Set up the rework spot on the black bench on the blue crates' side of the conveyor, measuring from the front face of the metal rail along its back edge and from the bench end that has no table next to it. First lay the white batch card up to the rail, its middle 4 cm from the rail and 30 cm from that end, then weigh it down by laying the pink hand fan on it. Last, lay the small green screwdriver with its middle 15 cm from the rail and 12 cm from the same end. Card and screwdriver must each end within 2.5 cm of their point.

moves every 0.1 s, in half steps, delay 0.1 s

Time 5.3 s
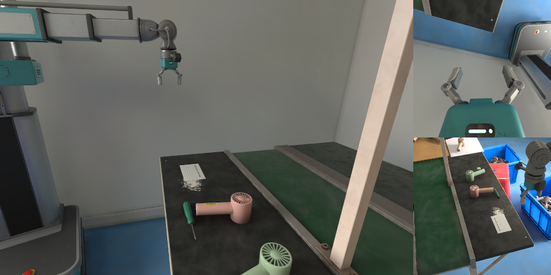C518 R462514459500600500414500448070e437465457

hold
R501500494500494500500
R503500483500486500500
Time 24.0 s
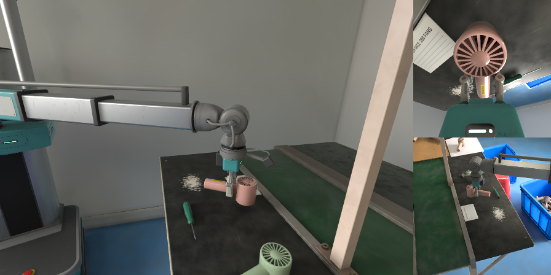C518 R516577370500600499464499407028e492528377

R514498539500536500500
R516500538500536500500
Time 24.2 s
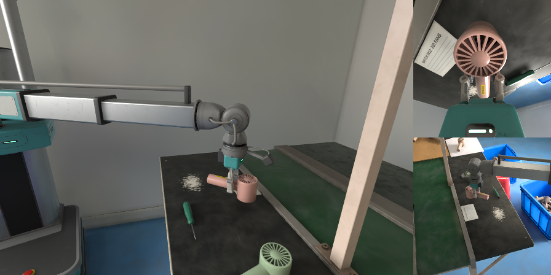C518 R518577374500600500452500412028e493528381

R516500538500536500500
R516500538500538500500
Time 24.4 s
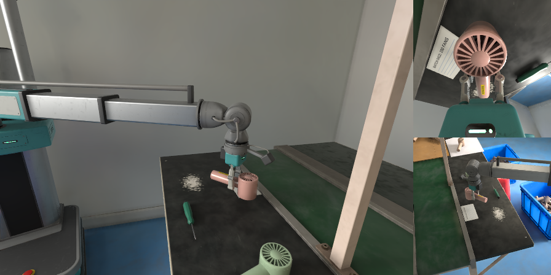C518 R520577378500600500441500419028e495528385

R516500538500538500500
R514500537500536500500
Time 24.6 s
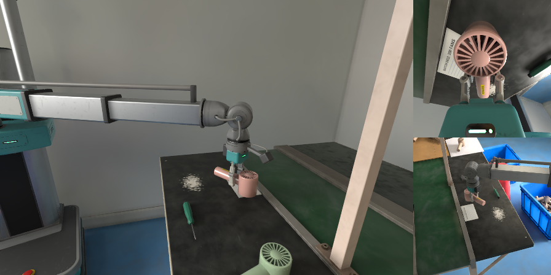C518 R521577382500600499430500429028e497528389

R514498539502536499500
R514498539502536499500
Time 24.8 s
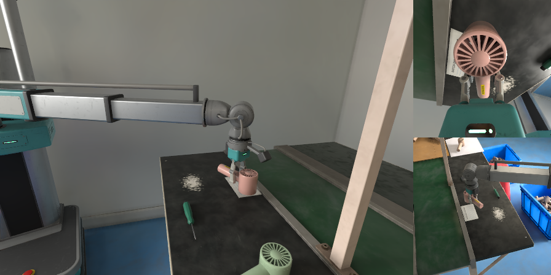C518 R523577386500600500421500439028e498528392

R514498537500538500500
R516498538500538500500
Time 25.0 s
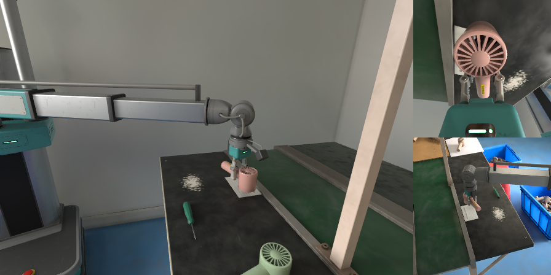C518 R524577391500600500413500450028e499528396

R516500538500536500500
R512500531500528500500
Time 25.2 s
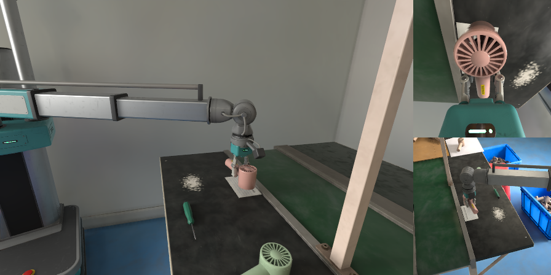C518 R526577395500600500407500463028e501528399

R508500521500520500500
R503500510500510500500
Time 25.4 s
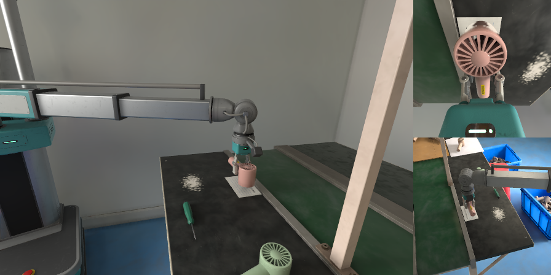C518 R527577398500600500404500472028e503528403

R501500504
hold
